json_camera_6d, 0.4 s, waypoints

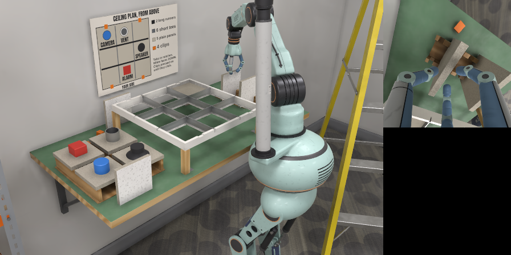R 219 -309 2150, 0 88 47, 69 34 -64, 40, tips 0 -28 147, 25 14 146, -25 14 146. Base. Camera 891, 0 -88 -47
{"arm": {"position": [0.219, -0.309, 2.150], "rotation": [0.724, -0.320, 0.611, 0.690, 0.340, -0.639], "gripper": 0.040, "thumb": [0.000, -0.028, 0.147], "index": [0.025, 0.014, 0.146], "middle": [-0.025, 0.014, 0.146]}, "base": [0.000, 0.000, 0.000]}

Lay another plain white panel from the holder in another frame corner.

{"arm": {"position": [0.217, -0.294, 2.160], "rotation": [0.723, -0.321, 0.611, 0.690, 0.341, -0.638], "gripper": 0.040, "thumb": [0.000, -0.028, 0.147], "index": [0.025, 0.014, 0.146], "middle": [-0.025, 0.015, 0.146]}, "base": [0.000, 0.000, 0.000]}
